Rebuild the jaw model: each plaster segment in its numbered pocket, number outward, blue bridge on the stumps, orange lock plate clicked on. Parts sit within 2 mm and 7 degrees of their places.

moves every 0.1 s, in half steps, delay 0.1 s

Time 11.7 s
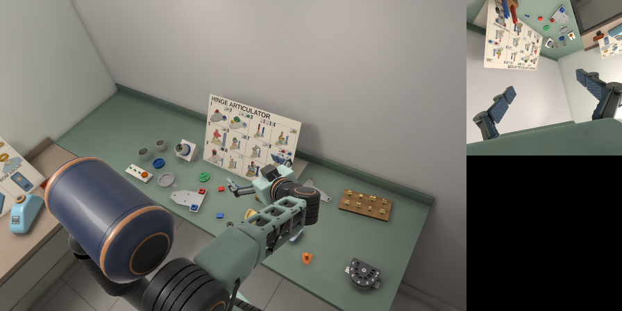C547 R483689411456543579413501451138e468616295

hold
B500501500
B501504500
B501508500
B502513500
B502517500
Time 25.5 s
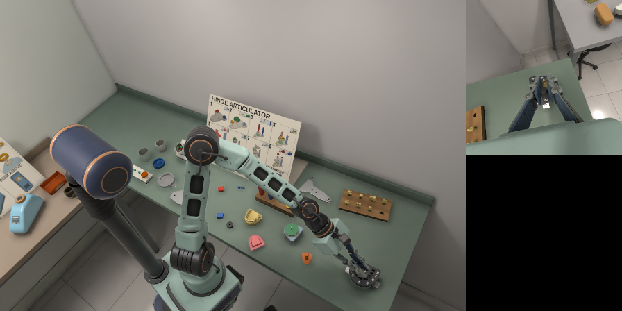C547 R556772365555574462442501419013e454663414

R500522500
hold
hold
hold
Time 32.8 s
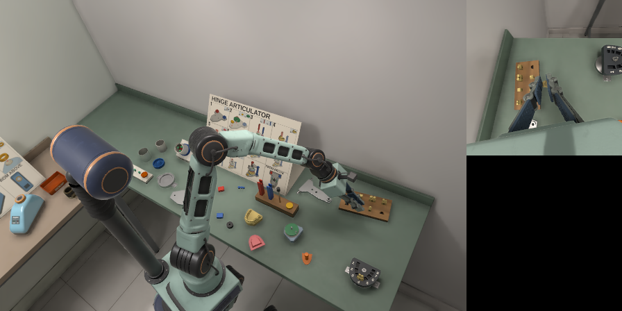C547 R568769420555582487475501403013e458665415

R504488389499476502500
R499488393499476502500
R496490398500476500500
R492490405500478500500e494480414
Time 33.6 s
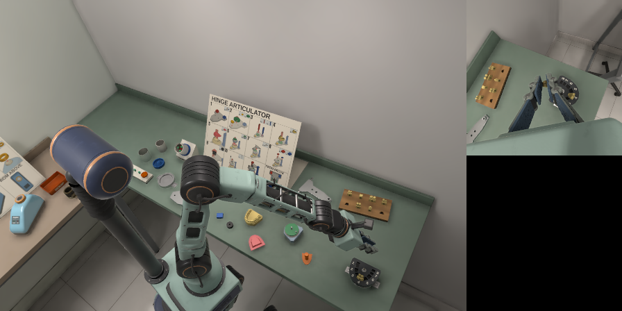C547 R566765379557582505508501400013e458653376

R483516428500482500500e500502453
R486532445500488500500
R490544466498494499500
R495546484
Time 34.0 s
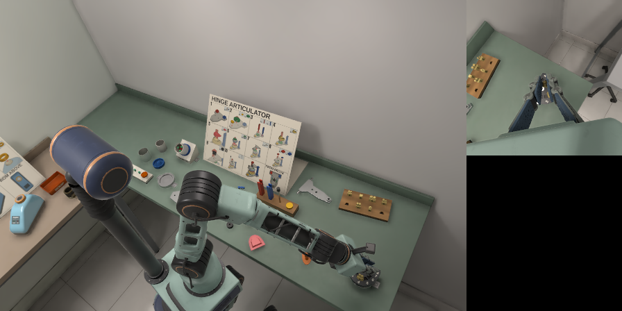C547 R563770366556582512519501402013e458654366

R498532493
R498516499
R500504500
hold
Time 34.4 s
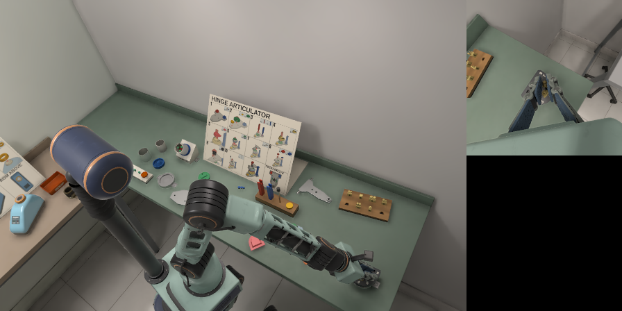C547 R562775365556582511519500402013e462655360

hold
R498500499
R496502499
R493506500
R492508501
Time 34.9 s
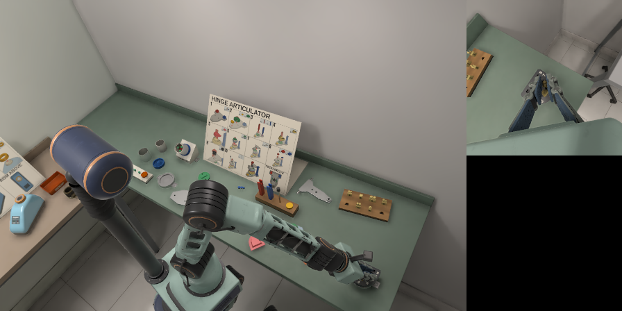C547 R562776364556582511519500402013e461656360

R494508501
R497510500
R500510500
R500510500
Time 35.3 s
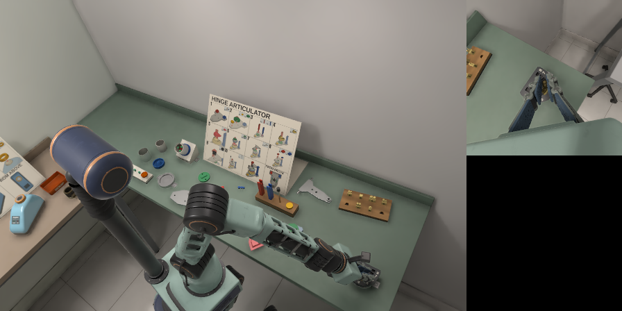C547 R561778365556582511519500402013e462656358

R500508500
R500510500
R500510500
hold
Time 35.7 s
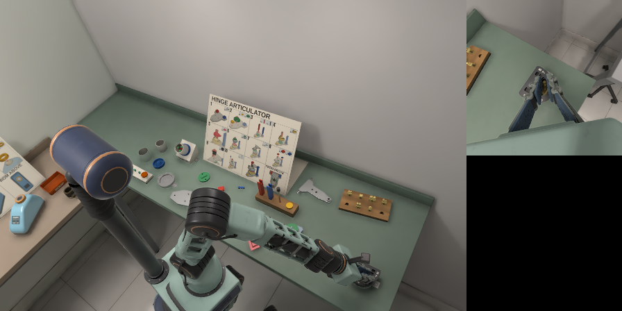C547 R561779365556582511519500402013e463657356

hold
R500502500500498500510
R500500500500498500505
hold
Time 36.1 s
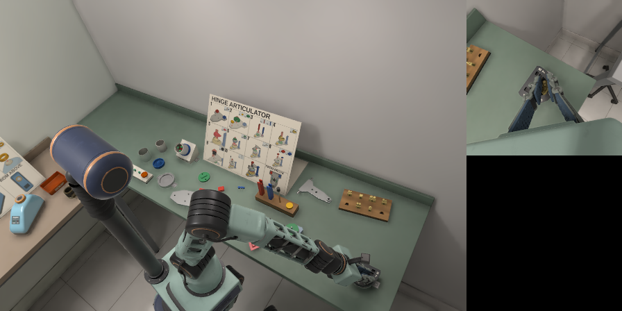C547 R561780365556582512520500402019e463657355

hold
hold
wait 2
R500488500
R500474503500502500500
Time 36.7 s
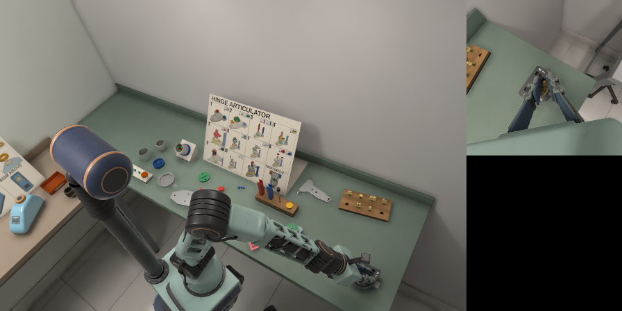C547 R561779365556582512520500402018e463657355

R506464512
R513466522500504500500
R524474538500510500500
R535486550500516500500
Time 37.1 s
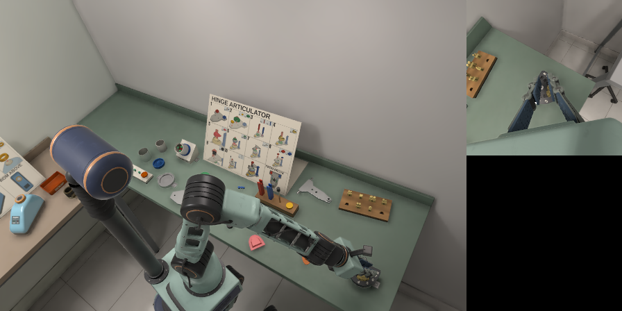C547 R563772368557582511518501402018e460655363

R539492558500518500500e521506563
R538498560500518500500e522510565
R535500560501518498500e520514574
R534502565501518498500e519518583
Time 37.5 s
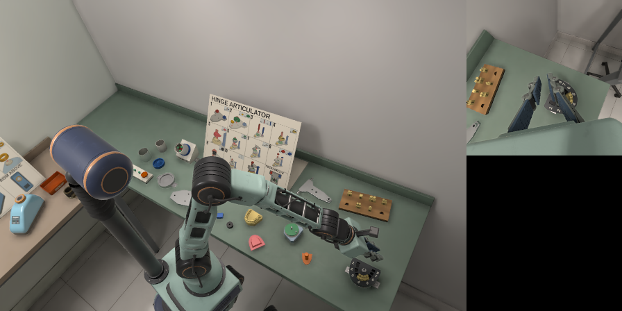C547 R571771380557582503505501400018e464656377

R540504571500522497500e520526599
R546506583500526497500e519538616
R548506594500528497500e516554631
R547506599500530497500e511568634
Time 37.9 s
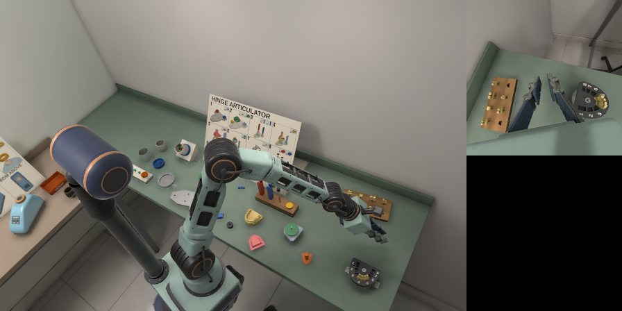C547 R580772396558581493487501401018e469662397

R544506602500530497500e508578628
R544506602500528497500e509586613
R542510602500528497500
R537514602501528498500
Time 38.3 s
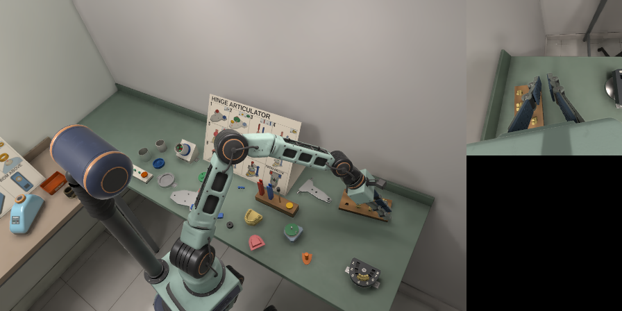C547 R590773418555581480466500406018e471678425

R532520595501524498500
R525528581500520497500
R515530551500512497500
R506528522
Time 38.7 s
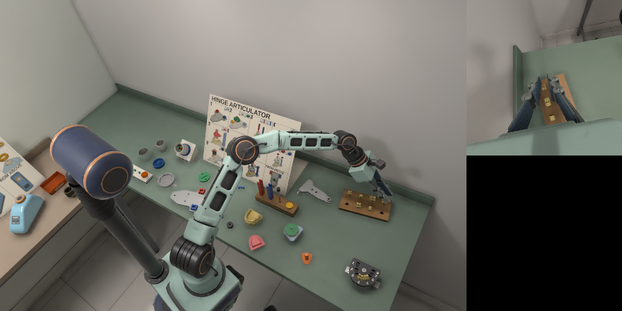C547 R596778437551580470450500413018e476699438

R502518504
hold
hold
hold
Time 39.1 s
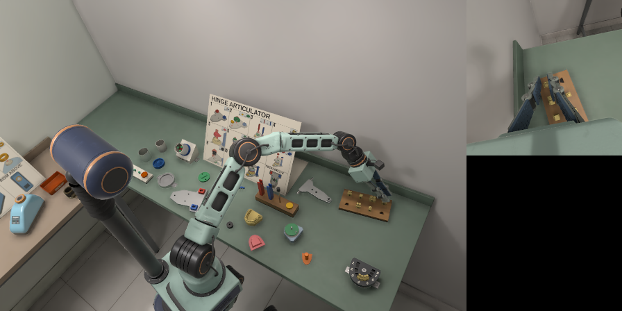C547 R596782438552580470450500414018e478703440

R500506500
R501512498
R501514498
R500514500
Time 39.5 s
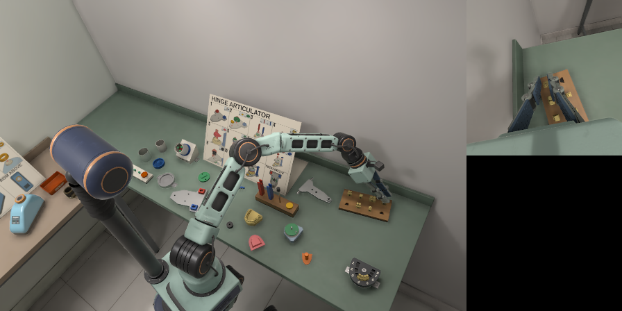C547 R596783438552580470450500413018e478703440

R500512500
R500508500
hold
hold
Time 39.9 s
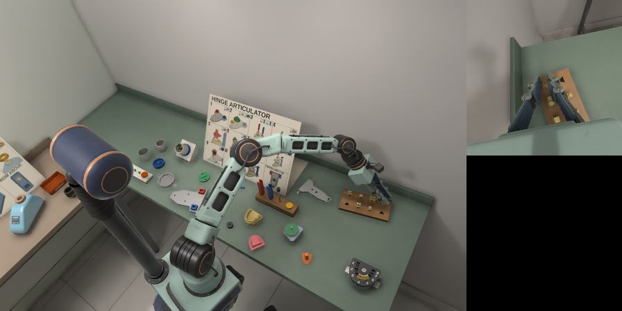C547 R596785438552580470450500414018e478704440

hold
R500500500500500500482
hold
hold
hold
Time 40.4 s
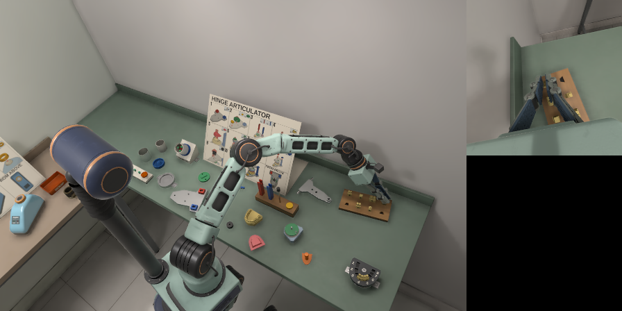C547 R596785438552580470450500414007e478704440

hold
hold
hold
hold
R500484500
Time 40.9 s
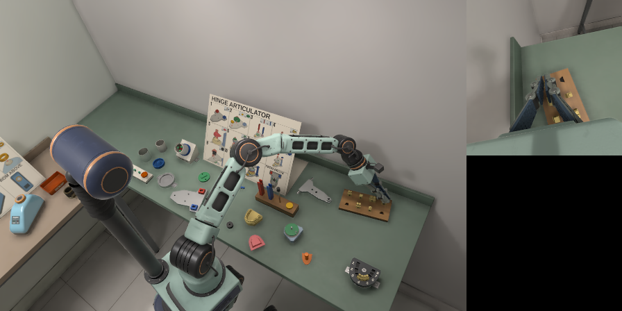C547 R596785438552580470450500414005e478704440

R498466499
R495444489500492500500
R493430475500484500500
R488436449502476501500
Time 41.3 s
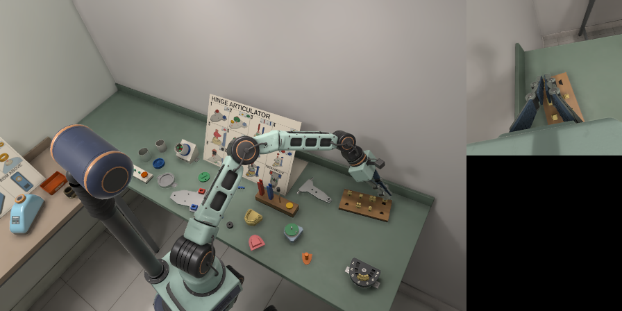C547 R596777437553580473454500411005e476700439

R480448426502468501500
R474466414500464500500
R467478409500464500500
R466488408500464503500
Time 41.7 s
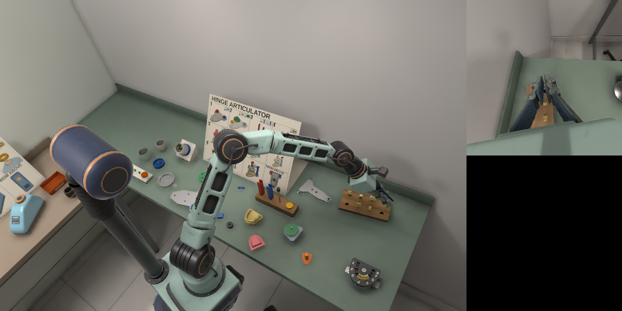C547 R591766421559580487477501403005e471678425

R465492410500464503500
R464492414500464500500
R463490418500464500500e487454376
R463490421499466502500e483466391
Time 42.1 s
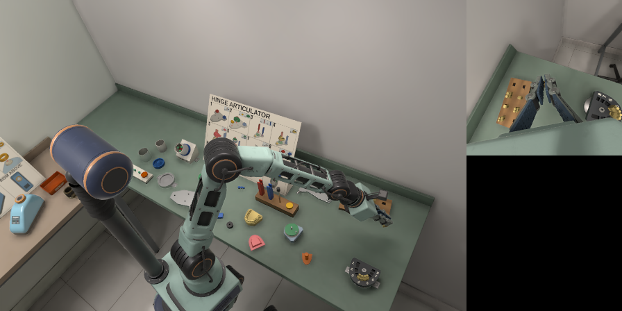C547 R583764402560580503503502400005e469662398

R462492423499466502500e482476400
R462494420499466502500e480482416
R459496418499464502500e480488426
R456500418502464501500e484494437
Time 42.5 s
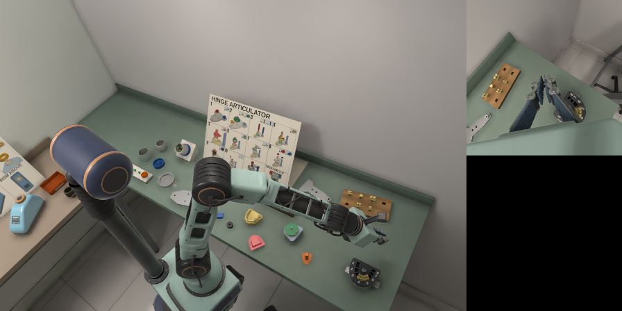C547 R575762385557580518528501404005e464656376

R454506417500464500500
R459520428500468500500
R472538450499480502500
R486546472499490502500
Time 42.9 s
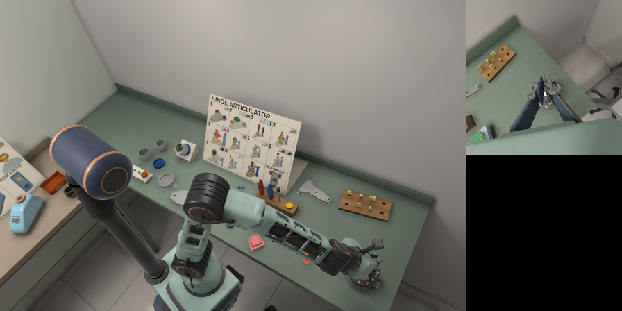C547 R566765369552579532550502413005e462655364

R493544490
R497532498
R498516499
hold
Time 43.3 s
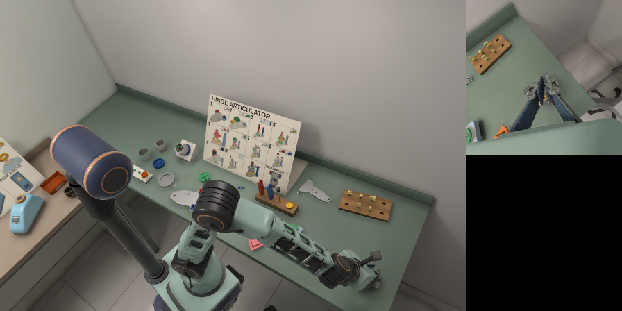C547 R565773367551580533552502415005e467658361

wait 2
R500500500
R497502498498500499500
R495504496
R498504496500500497500
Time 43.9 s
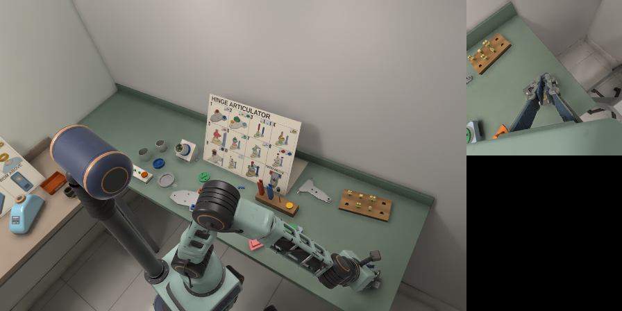C547 R564773366551580532552501415005e467658360

R500506497
R498510499
R497510500
R498510499
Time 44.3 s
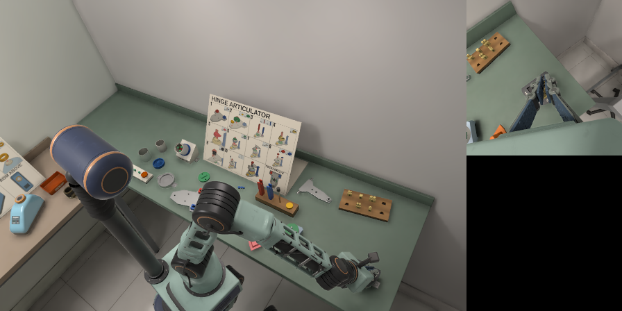C547 R564775366552579532552500415005e467658360

R500510500
R500510500
R500508500
hold
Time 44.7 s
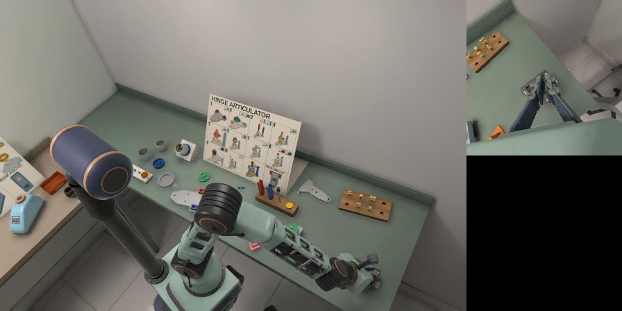C547 R564777366552579532552500415005e468659359

hold
R500502500499500502514
R500500500
R500500500500500500500
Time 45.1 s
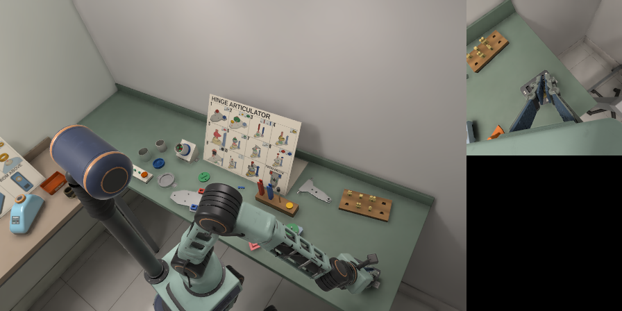C547 R564777366552579532552500415007e468659359

hold
hold
hold
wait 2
R500488500
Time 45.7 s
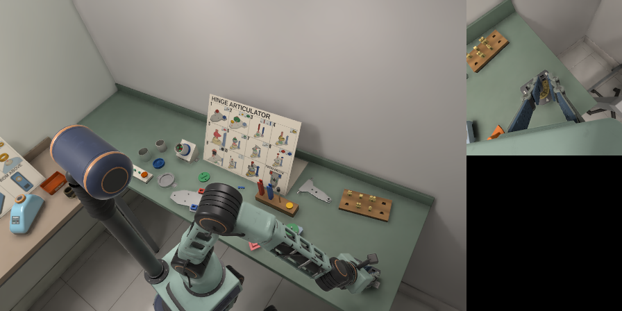C547 R564777366552579532552500415020e468659359

R502476504
R509472519500504500500
R516476539500510500500
R525482568500522500500
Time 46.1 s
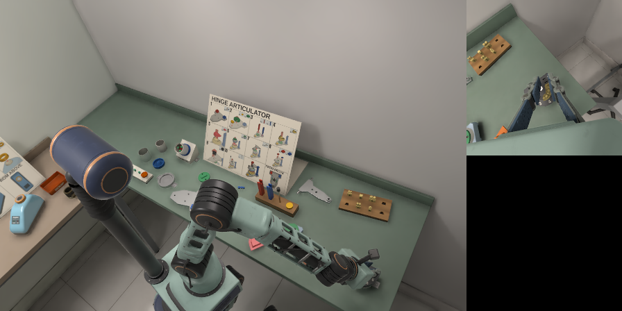C547 R565772368552579531550500414020e466657361

R531492587500530500500
R529500586500532500500
R525502578500530500500
R521502573500528500500
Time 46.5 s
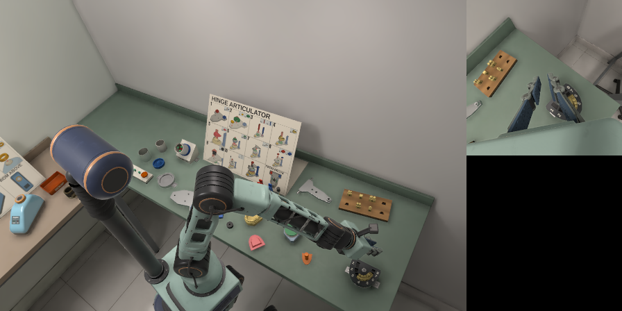C547 R571771385557580519531501405020e465656370

R519502569500526500500e507508579
R516504563500522500500
R515504561503522500500
R512504565503524500500e492526606
